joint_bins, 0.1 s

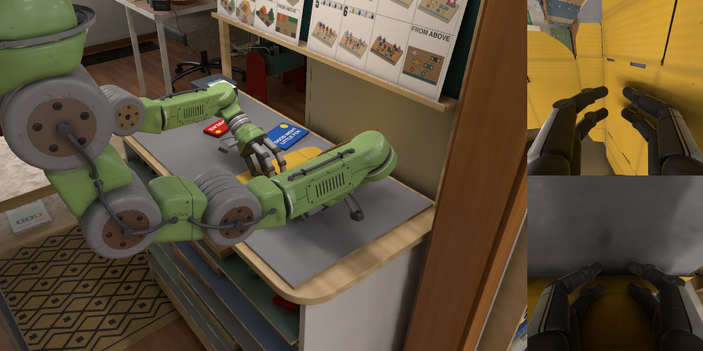R joints 5 13 43 39 79 -122 -141, 578 -95 48, -2 60 -80, -100 -4 0, 36, tips 19 -26 147, 18 26 146, -18 26 147, -18 -26 146. L joints 8 14 42 27 92 -109 -66, 584 58 43, 5 -84 -54, 0 54 -84, 19, tips 18 18 146, 18 -18 146, -18 -18 146, -18 18 147. Torso joints 679. Base. Camera -8 -737 718, 48 68 -56, 81 -59 -2

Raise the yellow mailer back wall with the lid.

121 125 132 131 118 127 136 72 128 128 128 128 128 128 128 128 128 128 128 128 128 128 128 128 128 128 128 40 128 128 128 128 128 128 128 128 128 128 128 128 128 128 128 128
